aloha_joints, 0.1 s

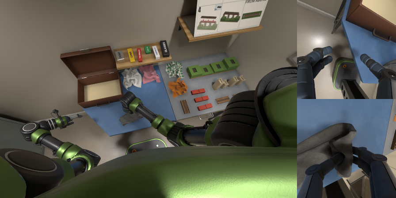R joints -39 4 87 8 -84 126, 402 -17 64, 2 -50 -87, 2 -87 50, 8, tips 0 -12 143, 12 13 146, -12 13 146. L joints 52 3 89 58 -114 59, 421 419 121, 34 -24 -91, 17 -94 31, 60, tips 0 39 145, 12 -38 147, -12 -38 146. Torso joints 756. Base. Camera 91 -12 939, 40 -10 -91, -24 -97 0
[0.899, 0.060, 1.557, 1.015, -1.989, 1.038, 0.47, 0.000, 0.039, 0.145, 0.012, -0.038, 0.147, -0.012, -0.038, 0.146, -0.673, 0.066, 1.520, 0.137, -1.470, 2.208, 0.06, 0.000, -0.012, 0.143, 0.012, 0.013, 0.146, -0.012, 0.013, 0.146, 0.756, 0.000, 0.000, 0.000]

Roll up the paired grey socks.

[0.900, 0.060, 1.556, 1.015, -1.990, 1.038, 0.48, 0.000, 0.039, 0.145, 0.012, -0.038, 0.147, -0.012, -0.038, 0.146, -0.780, 0.153, 1.367, -0.003, -1.509, 2.250, 0.00, 0.000, -0.006, 0.142, 0.012, 0.007, 0.144, -0.012, 0.007, 0.144, 0.756, 0.000, 0.000, 0.000]
